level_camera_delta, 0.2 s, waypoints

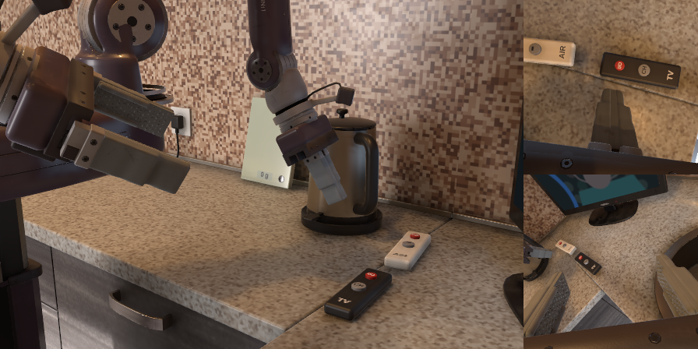R -88 102 487, 82 44 36, 25 27 -93, 94. L 115 260 851, 44 87 -20, -54 9 -83, 0. Camera 1282, 0 26 97, 100 0 0

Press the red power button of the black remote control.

R500500500500500500500 L516535491510498512500
